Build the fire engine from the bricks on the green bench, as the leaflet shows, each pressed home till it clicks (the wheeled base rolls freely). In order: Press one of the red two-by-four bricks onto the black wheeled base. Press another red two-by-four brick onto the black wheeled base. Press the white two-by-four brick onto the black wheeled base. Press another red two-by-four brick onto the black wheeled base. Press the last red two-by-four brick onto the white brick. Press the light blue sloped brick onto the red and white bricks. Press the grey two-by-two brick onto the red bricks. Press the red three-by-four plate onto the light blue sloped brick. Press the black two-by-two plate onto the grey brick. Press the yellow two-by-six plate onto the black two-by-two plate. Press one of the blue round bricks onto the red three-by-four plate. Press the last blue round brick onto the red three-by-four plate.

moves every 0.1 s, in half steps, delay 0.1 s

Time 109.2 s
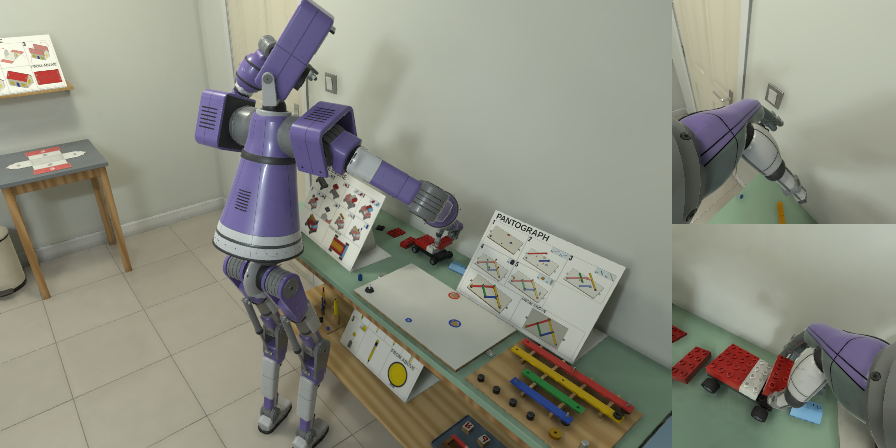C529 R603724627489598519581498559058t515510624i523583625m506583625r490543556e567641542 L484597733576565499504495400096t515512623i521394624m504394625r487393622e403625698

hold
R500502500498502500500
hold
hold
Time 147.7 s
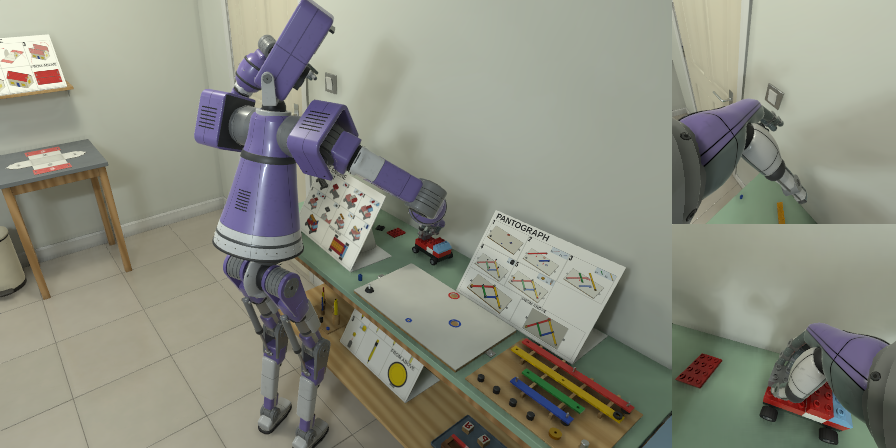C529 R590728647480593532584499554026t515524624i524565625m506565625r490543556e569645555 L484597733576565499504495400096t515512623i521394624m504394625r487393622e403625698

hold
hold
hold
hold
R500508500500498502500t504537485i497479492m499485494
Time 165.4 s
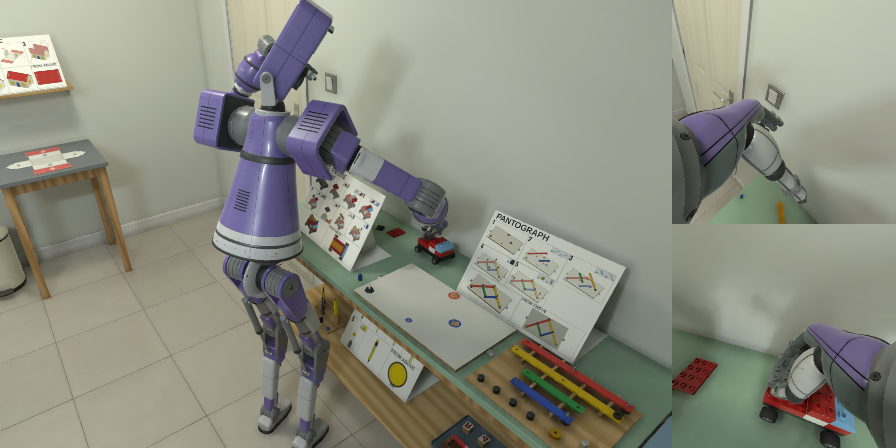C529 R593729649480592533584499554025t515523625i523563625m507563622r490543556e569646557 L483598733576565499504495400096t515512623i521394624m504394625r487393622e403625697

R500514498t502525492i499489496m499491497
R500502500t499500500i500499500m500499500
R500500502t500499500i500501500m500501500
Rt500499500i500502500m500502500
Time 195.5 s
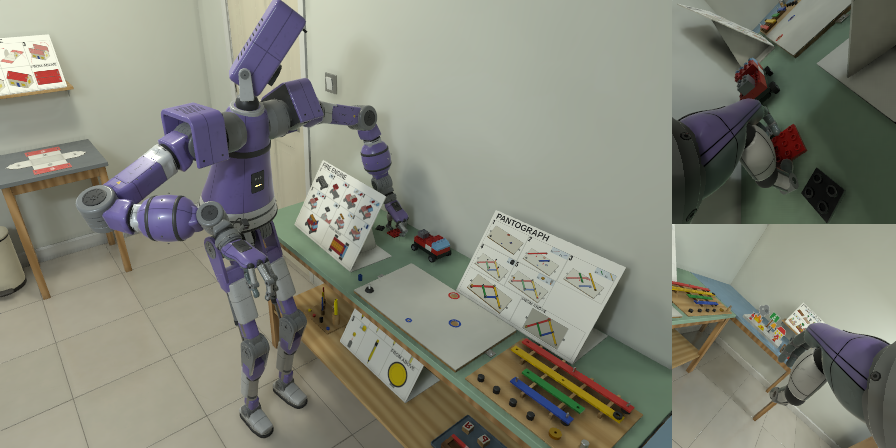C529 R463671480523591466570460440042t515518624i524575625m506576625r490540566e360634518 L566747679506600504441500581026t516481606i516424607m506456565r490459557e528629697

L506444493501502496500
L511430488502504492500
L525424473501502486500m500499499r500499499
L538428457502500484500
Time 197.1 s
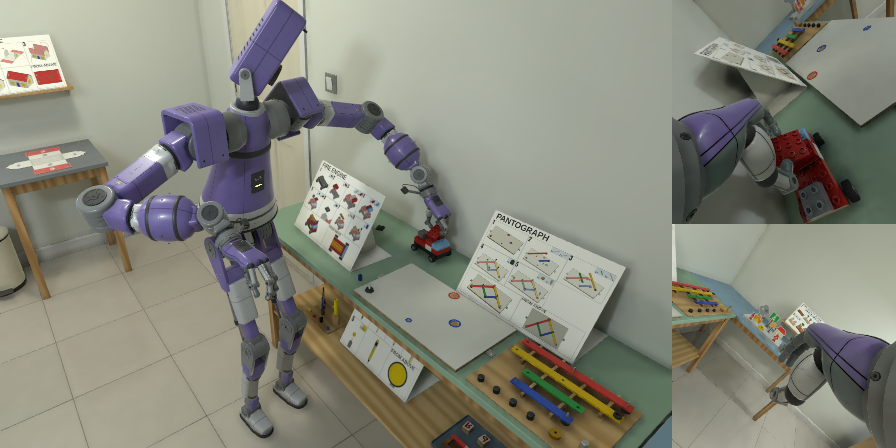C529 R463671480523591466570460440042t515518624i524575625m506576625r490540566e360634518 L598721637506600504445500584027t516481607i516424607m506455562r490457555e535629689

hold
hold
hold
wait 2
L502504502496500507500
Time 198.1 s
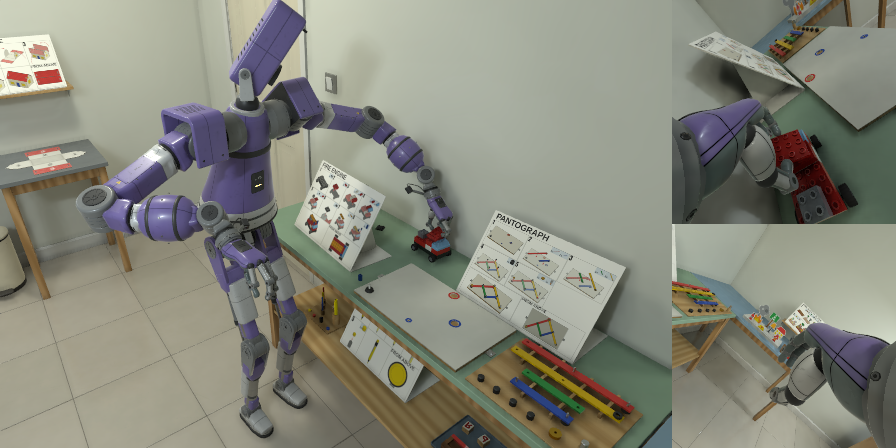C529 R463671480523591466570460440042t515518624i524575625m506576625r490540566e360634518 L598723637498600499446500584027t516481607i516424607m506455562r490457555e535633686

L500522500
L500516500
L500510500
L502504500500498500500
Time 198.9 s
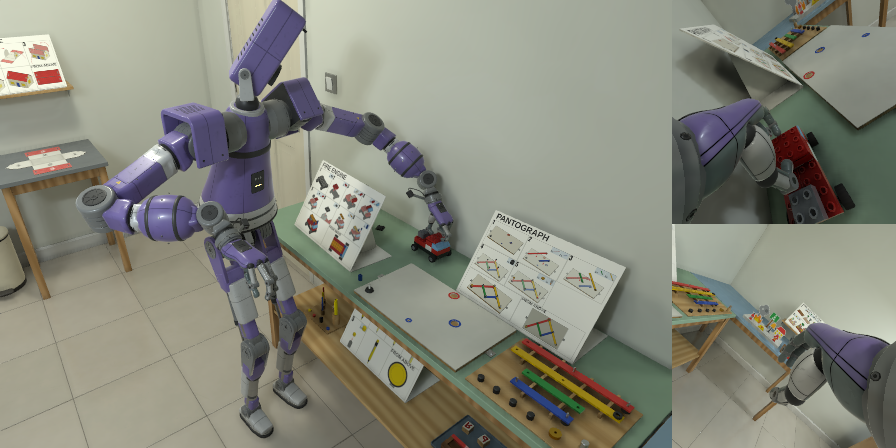C529 R463671480523591466570460440042t515518624i524575625m506576625r490540566e360634518 L598727637496600498444500583027t516482607i516424607m506455562r490457555e535636685

L500502500500510500500
hold
L498504500500500500500
hold
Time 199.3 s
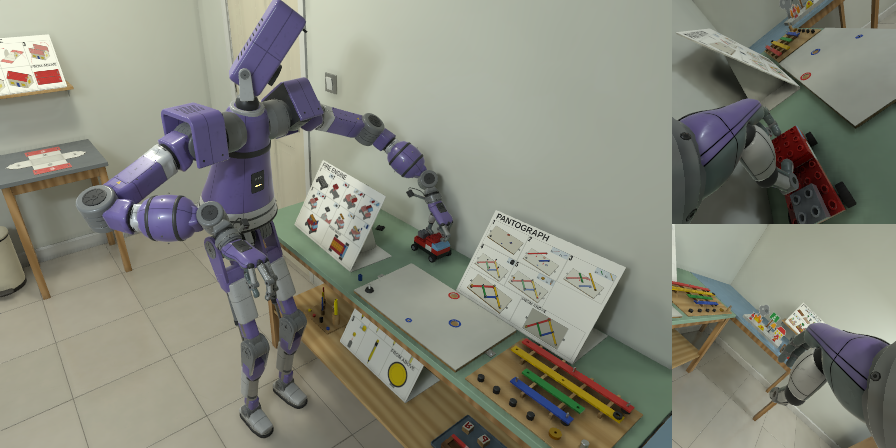C529 R463671480523591466570460440042t515518624i524575625m506576625r490540566e360634518 L598727637496600498448500585027t516482607i516424607m506455562r490457555e535637684

L500504502502496500500
hold
hold
hold
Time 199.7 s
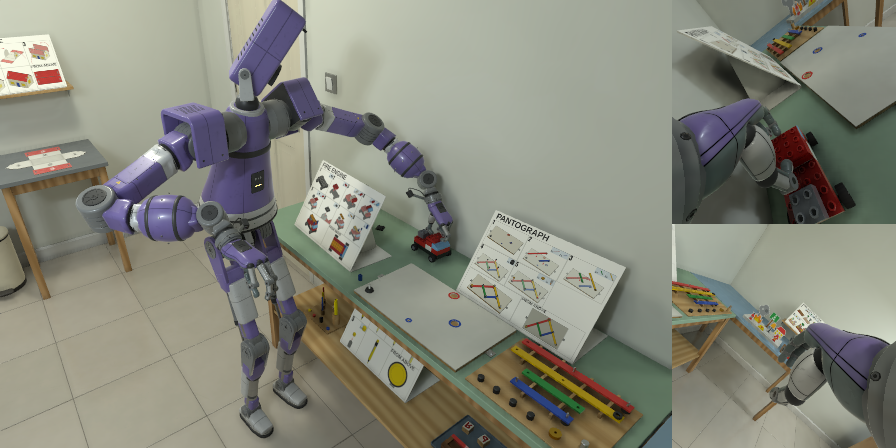C529 R463671480523591466570460440042t515518624i524575625m506576625r490540566e360634518 L598727637496600498446499584027t516482607i517424607m506455562r490457555e535636684

hold
hold
L500510500t502488497i502512496m500501502r500500502
L500516502t503479493i503520492
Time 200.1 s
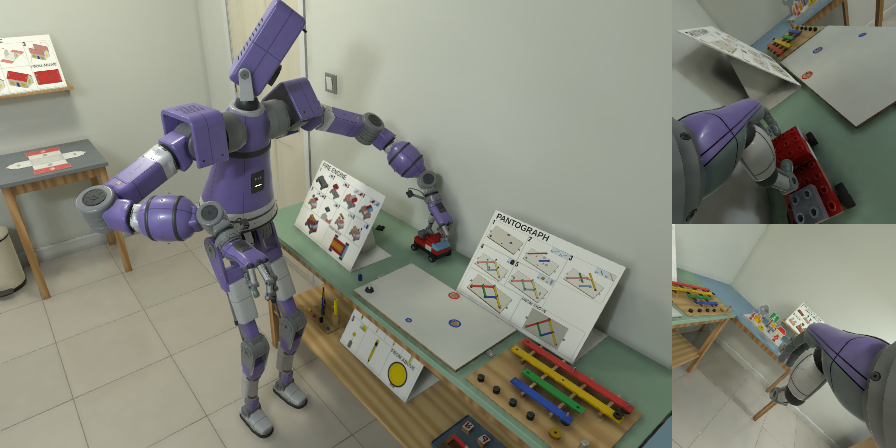C529 R463671480523591466570460440042t515518624i524575625m506576625r490540566e360634518 L598727637497600498446500584027t516482607i517424607m506455563r490457556e535637684

L499520504t503474491i504524489r500500501
L497524503m500500499
L497528503r500500499
L495532503
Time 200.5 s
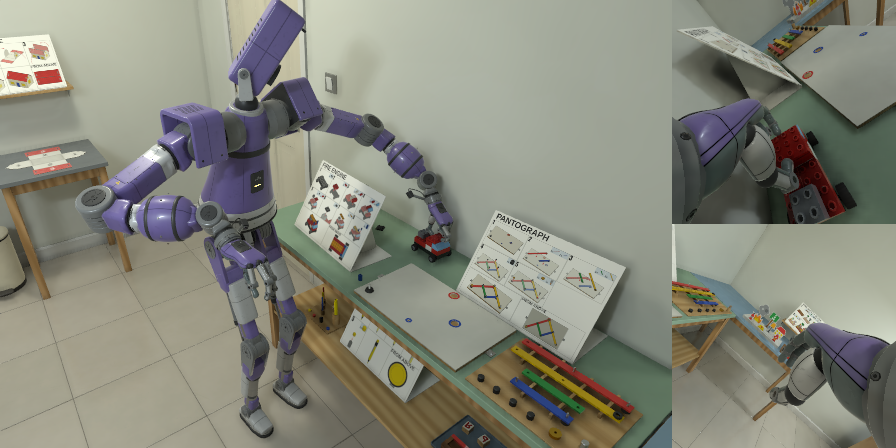C529 R463671480523591466570460440042t515518624i524575625m506576625r490540566e360634518 L599728637497600498446500584026t517481607i517424606m506455563r490457557e535638683

hold
hold
hold
hold
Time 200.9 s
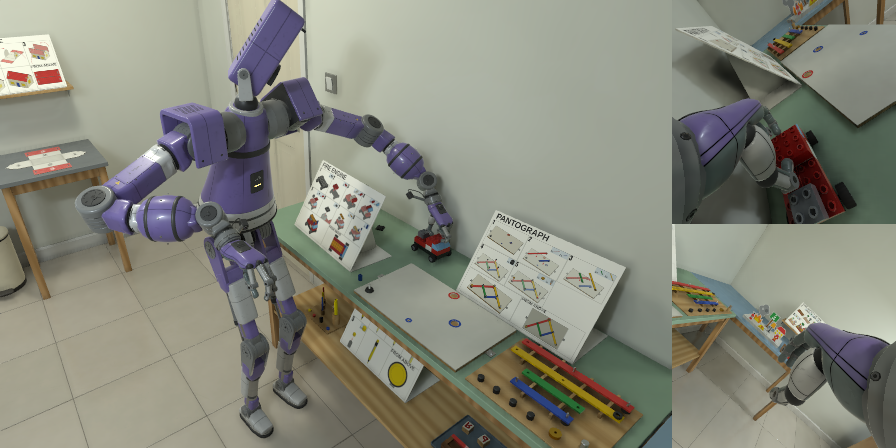C529 R463671480523591466570460440042t515518624i524575625m506576625r490540566e360634518 L599729637497600498446500584027t517481606i517424606m506455563r490457556e535638683

hold
L498512502t501487497i502514497
L500500498t499500500i500501500
L501500496500500502500t499501500i500499500
L500500498t499502500i500498501
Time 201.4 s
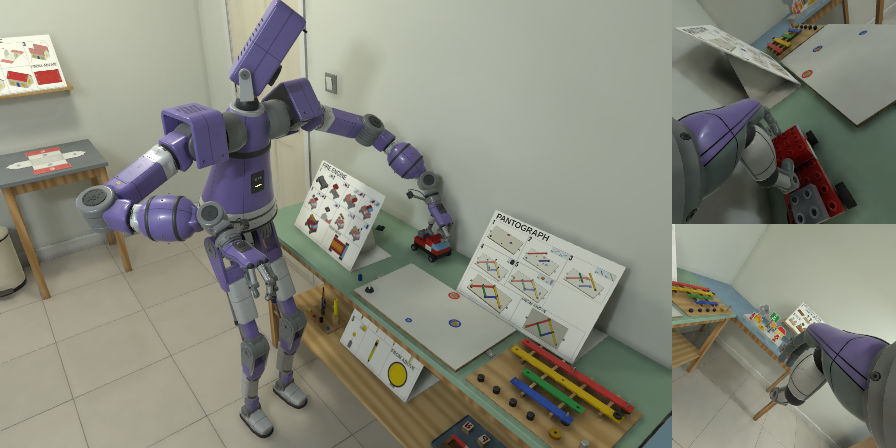C529 R463671480523591466570460440042t515518624i524575625m506576625r490540566e360634518 L599728637496600498446499584027t517481607i517424606m506455563r490457556e535637684

Lt499503501i499497503
Lt500504503i499496505m500500501r500500501
Lt499505505i499497505m500501505r500502505
Li499498503m500500506r500503506
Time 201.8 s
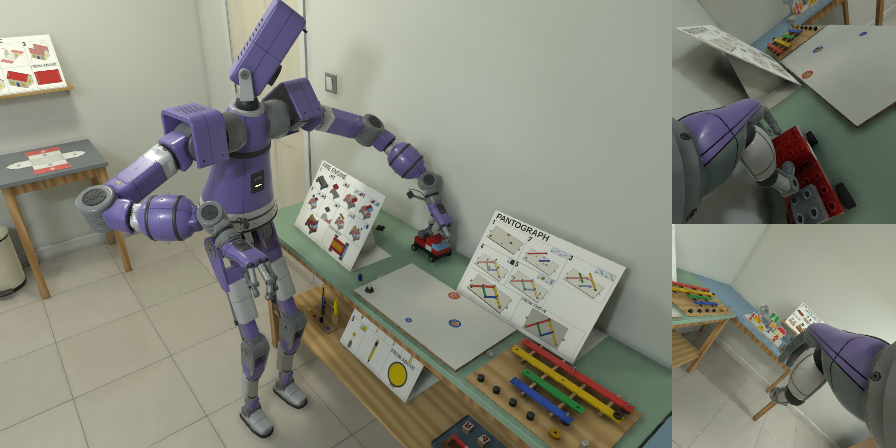C529 R463670480523591466570460440042t515518624i524575625m506576625r490540566e360634518 L599728637496600498446499584034t516486610i516419611m506456565r490458558e535638684

Lt499502502m500500506r500502506
Lm500500506r500500505
hold
Lm500500503r500500502
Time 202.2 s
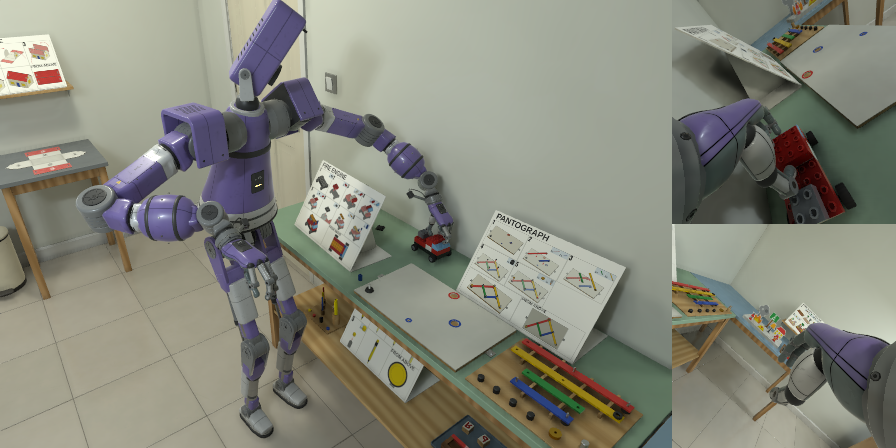C529 R463670480523591466570460440042t515518624i524575625m506576625r490540566e360634518 L599728637496600498446499584036t515488612i515418612m506456573r490460565e535638684

hold
hold
L500488500
L500478500
L500478500
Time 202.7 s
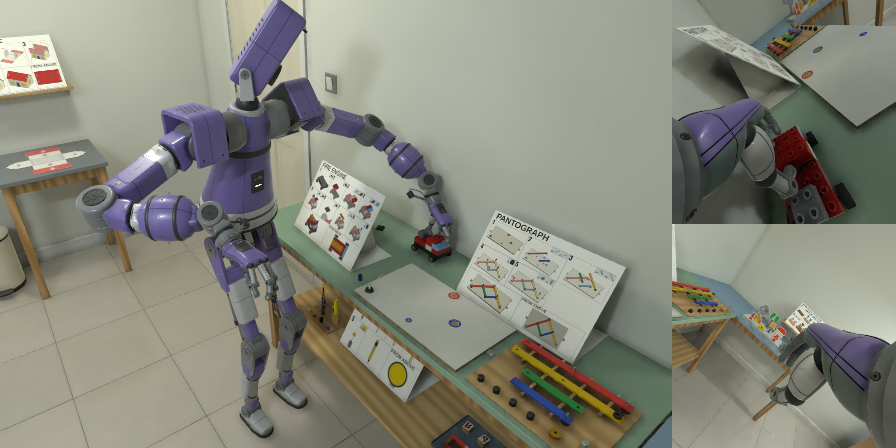C529 R463670480523591466570460440042t515518624i524575625m506576625r490540566e360634518 L599727637496600498446499584036t515488612i515418612m506456574r490460566e535636685

L497482503
L485490521505500505500
L473496539510500508500
L473502537509500506500
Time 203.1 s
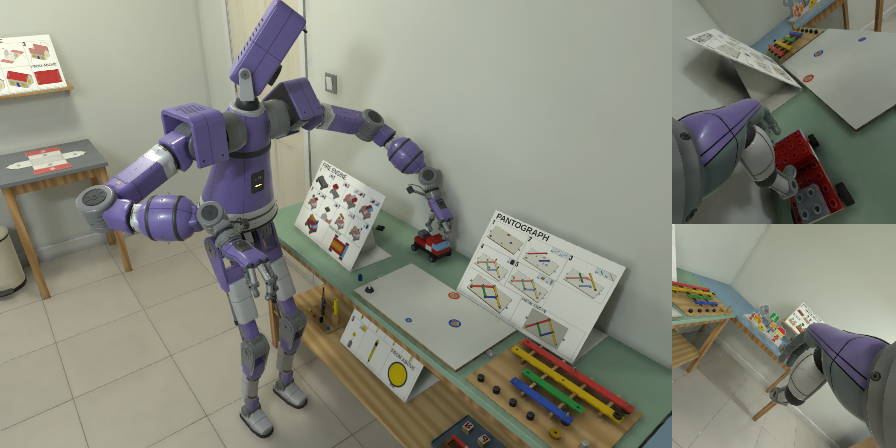C529 R463671480523591466570460440042t515518624i524575625m506576625r490540566e360634518 L597723640494600501446496584036t515488612i515418612m506456574r490460566e534632688

L482504525
L492508510
L497510503
L500514500
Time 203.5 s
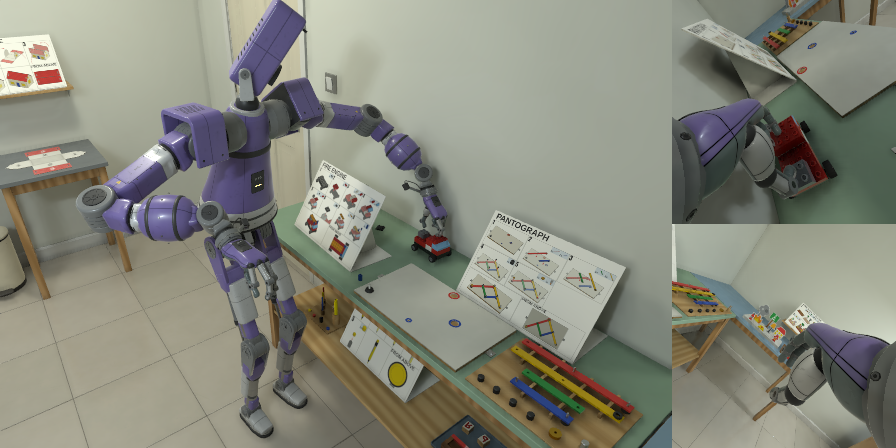C529 R463671480523591466570460440042t515518624i524575625m506576625r490540566e360634518 L593725645492600504446493584036t515488612i515418612m506456574r490460566e533631690

L500516500
L500522502
L499528504
L499534504i499497503
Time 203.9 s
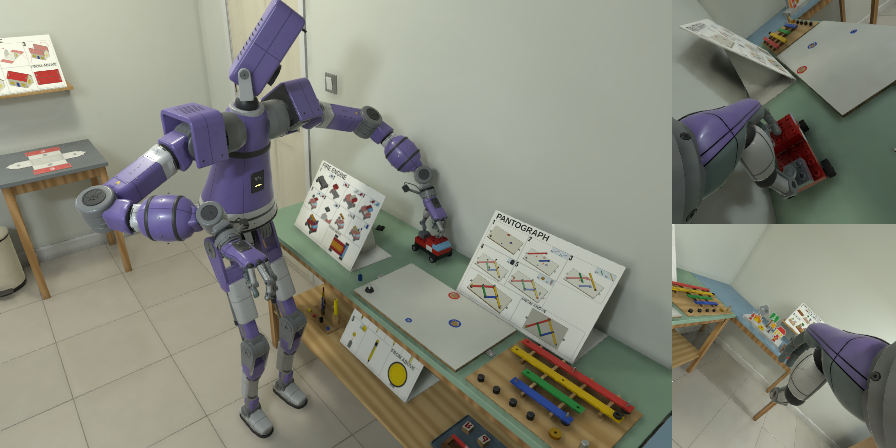C529 R463671480523591466570460440042t515518624i524575625m506576625r490540566e360634518 L594726644494600502446495584035t515488612i516421610m506456574r490460566e533633689

L497538505
L494538509i498494506
L493536511507502506500i498492507
Li498491507
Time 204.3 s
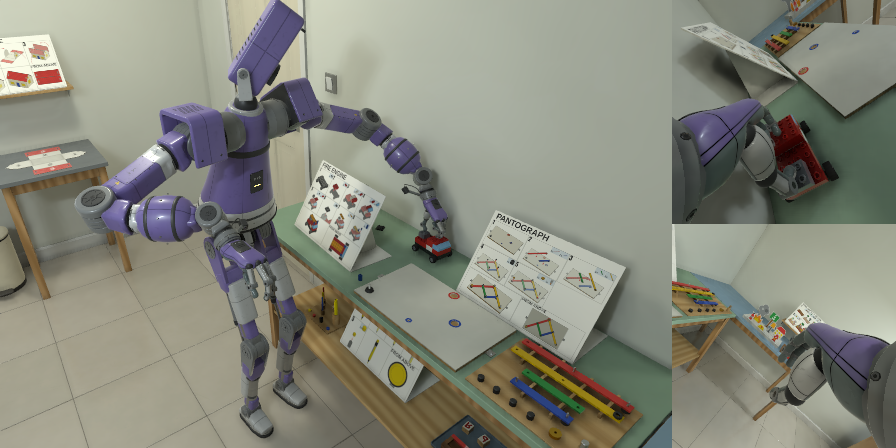C529 R462671480523591466570460440042t515518624i524575625m506576625r490540566e360634518 L594727643495600500446497584034t515488612i516423608m506456574r490460566e533634689

L494534509i498489508
L496520507
L497506505i498490507
L500496502
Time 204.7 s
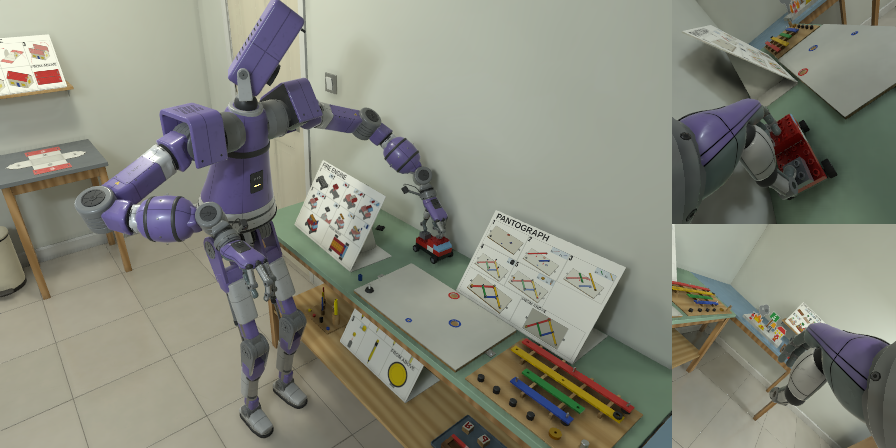C529 R463671480523591466570460440042t515518624i524575625m506576625r490540566e360634518 L594726643495600501446497584037t515488612i515416613m506456574r490460566e533632690

L502488500
L502490500i499500501
Li501504498
Li501506497
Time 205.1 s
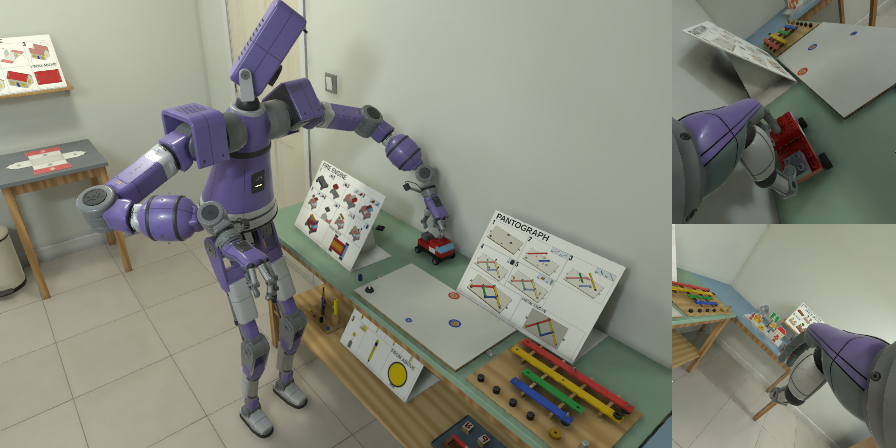C529 R463670480523591466570460440042t515518624i524575625m506576625r490540566e360634518 L594723643493600503446493584039t515488612i514412617m506456574r490460566e534631690

Li501505497
hold
Li500501499
hold
L498502502
hold
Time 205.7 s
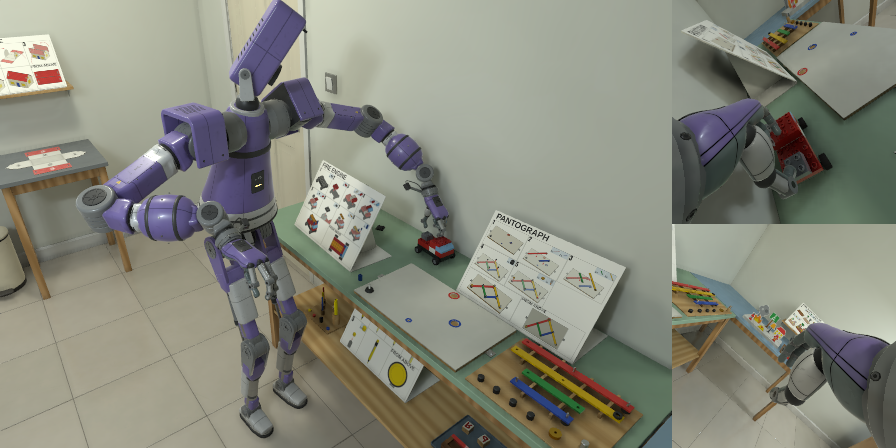C529 R463670480523591466570460440042t515518624i524575625m506576625r490540566e360634518 L594723643493600504446493584036t515488612i515418613m506456574r490460566e534631690

hold
hold
L495486503500498500500t501495495i501505495
L488474508500496500500
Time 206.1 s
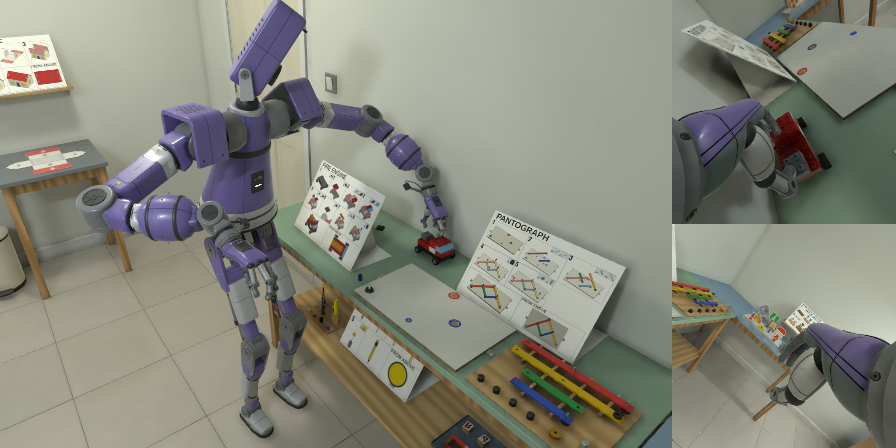C529 R463671480523591466570460440042t515518624i524575625m506576625r490540566e360634518 L594722643492600504446493584034t515487611i515420612m506456574r490460566e533629691

L466478523500490498500i501504496
L440492538498482498500t501497498i501503498
L426510549497474497500t500496499i500503499
L419526558497470497500t500498500i500502500
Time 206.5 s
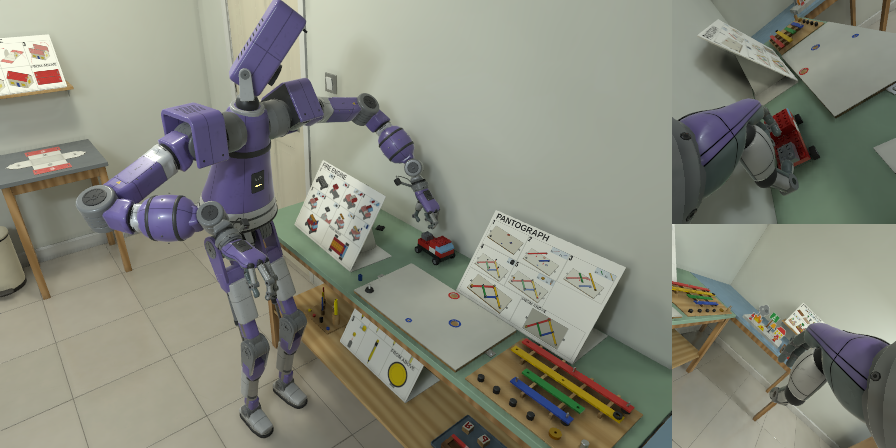C529 R463670480523591466570460440042t515518624i524575625m506576625r490540566e360634518 L583720651494600502435495576026t516481606i516425607m506456574r490460566e529619699

L421536562497468497500t500497499i500503499
L426542565494468499500t500501500i500500501
L431544569492470500500t500501500i500499500
L433544571491472502500
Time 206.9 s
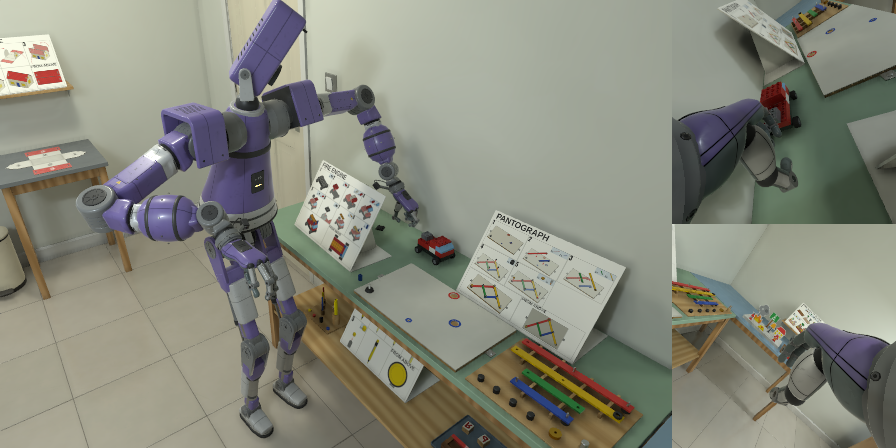C529 R463671480523591466570460440042t515518624i524575625m506576625r490540566e360634518 L567729665496600496420499559024t516480606i516426608m506456574r490460566e526614703

L437542578491474504500
L441538581489480504500
L451530575489488504500
L458524569489492506500
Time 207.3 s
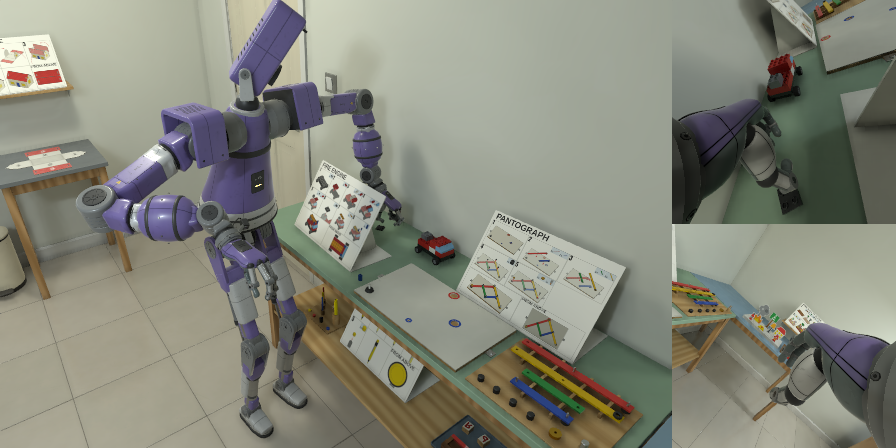C529 R463671480523591466570460440042t515518624i524575625m506576625r490540566e360634518 L554736681494599488412500547025t516481606i516425607m506456574r490460566e525617704

L471516549490496506500
L480514534495500505500
L490508518
hold
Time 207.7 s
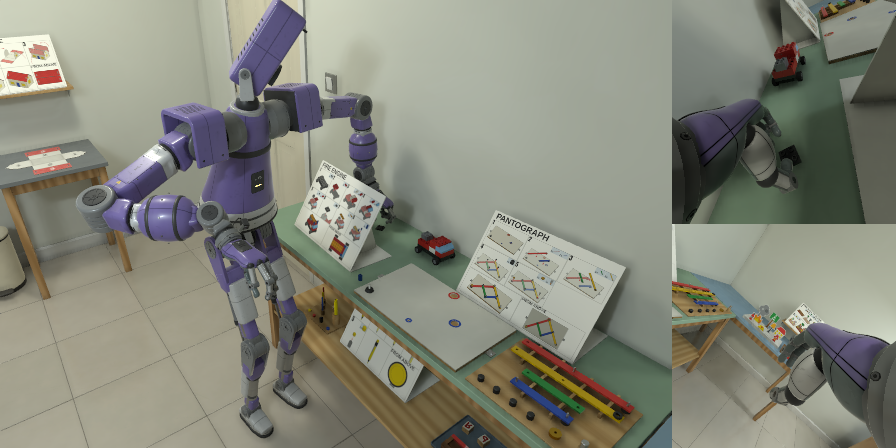C529 R463671480523591466570460440042t515518624i524575625m506576625r490540566e360634518 L550739689491598483411500546025t516481606i516425607m506456574r490460566e524621704

L502500500500500500500
L502500500
hold
hold
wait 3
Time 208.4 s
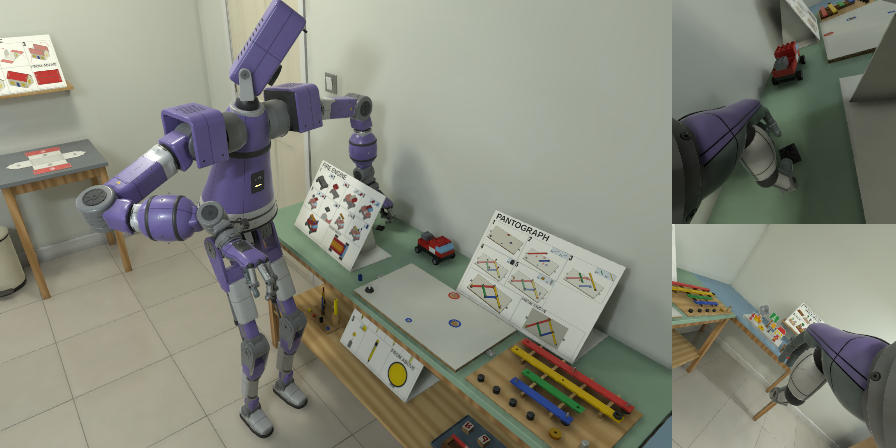C529 R463671480523591466570460440042t515518624i524575625m506576625r490540566e360634518 L550739689491598483411500546025t516481606i516425607m506456574r490460566e524621704

L502500500
hold
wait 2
L498512498
L499524496500498500500
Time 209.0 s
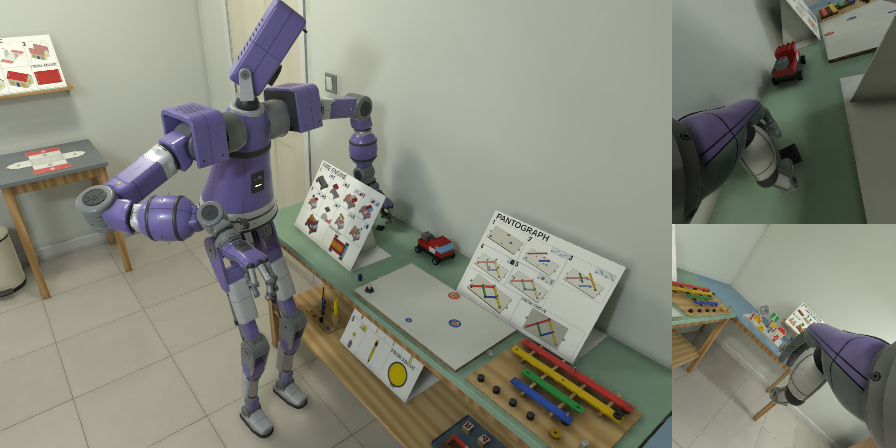C529 R463671480523591466570460440042t515518624i524575625m506576625r490540566e360634518 L550739689491598483411500546025t516481606i516425607m506456574r490460566e524622704

L498528498
L500524500
L500522500
L500520500t500498500i500502500
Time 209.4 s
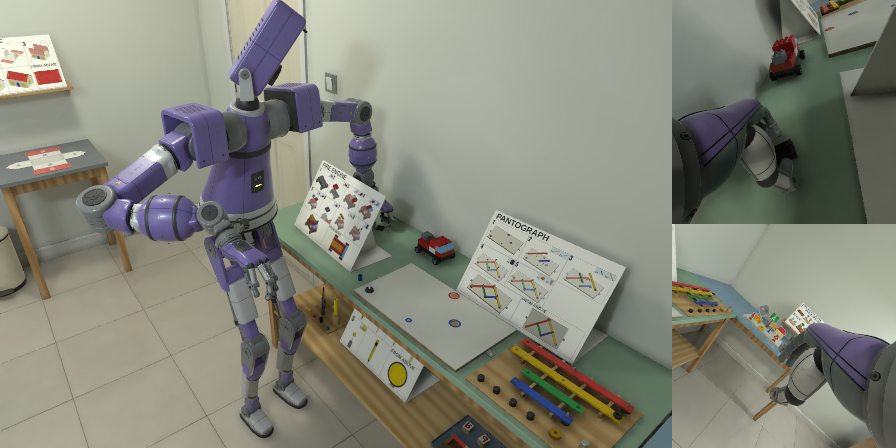C529 R463671480523591466570460440042t515518624i524575625m506576625r490540566e360634518 L550745689491598483411500545025t516481606i516425607m506456574r490460566e524627703

L500514500t501496500i501505500
L500508500t501496500
Li500504500
Li500504501
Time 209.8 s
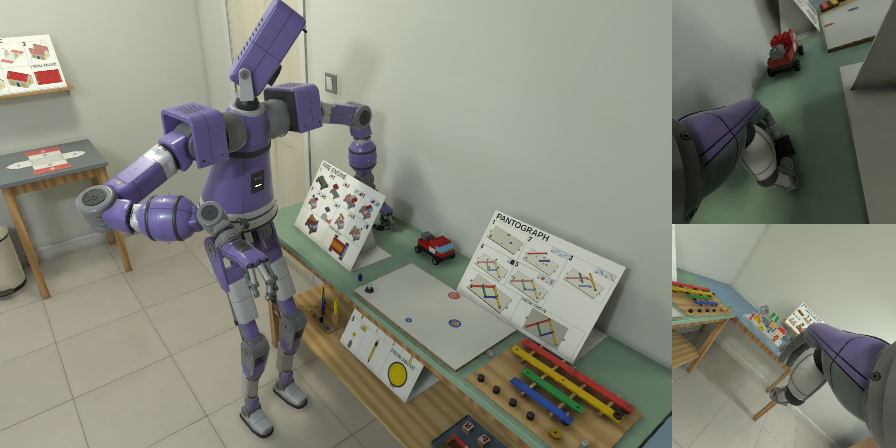C529 R463671480523591466570460440042t515518624i524575625m506576625r490540566e360634518 L550747689491598483411500545021t517479606i517430607m506456574r490460566e524629702

Li500504501
Lt500496501i501505501
Lt500497500i501505500
Lt499498500i500501500
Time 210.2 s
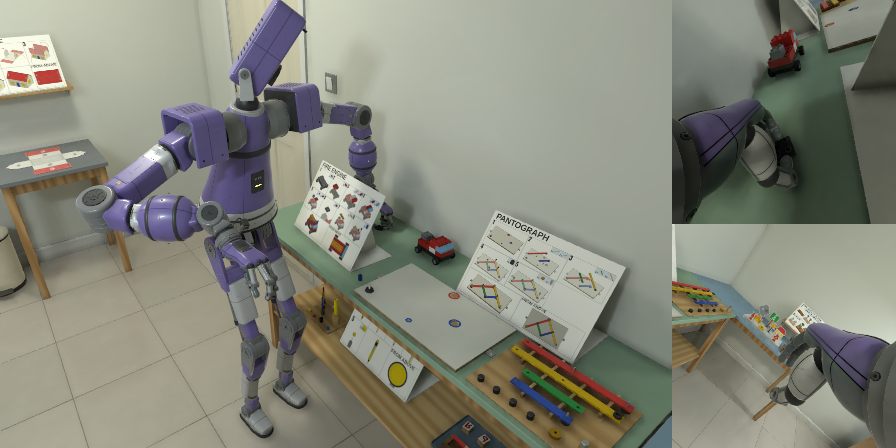C529 R463671480523591466570460440042t515518624i524575625m506576625r490540566e360634518 L550747689491598483411500545017t517477606i518434608m506456574r490460566e524629702

Lt500496499i500503498m500500498r500500498
Lt500494498i501505497m500500497r500500497
Lm500500497r500500497
Lt500496499m500500497r500500497
Lm500500497r500500497
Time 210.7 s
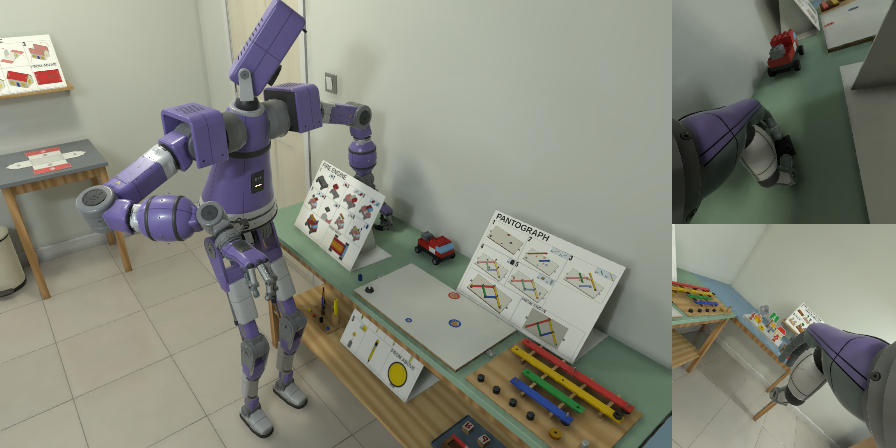C529 R463671480523591466570460440042t515518624i524575625m506576625r490540566e360634518 L550747689491598483411500545016t518475606i518433608m506456571r490460563e524629702

hold
L500502498m500500497r500499497
L500486498
L503466497m500500497r500499497
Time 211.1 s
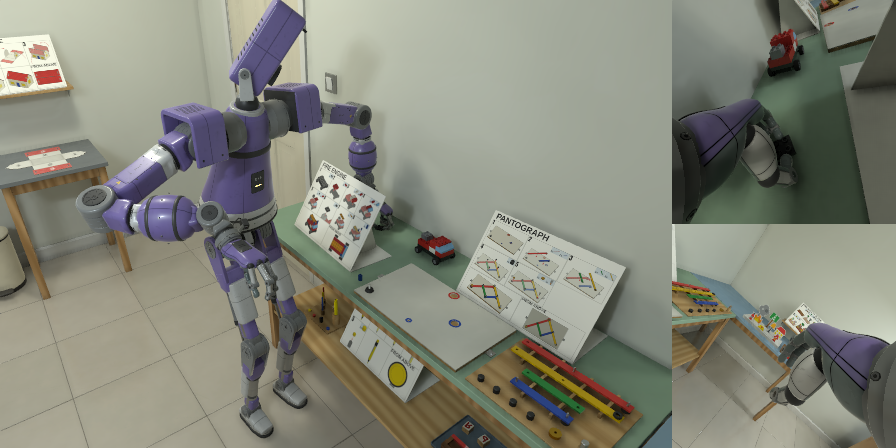C529 R463671480523591466570460440042t515518624i524575625m506576625r490540566e360634518 L550747689491598483411499545016t518475607i518433608m506456567r490459559e524628702

L514442491502496509500
L528426477502492521500m500500497r500499498
L542422460502486527500m500499498
L555426445506478528500m500499498r500498499
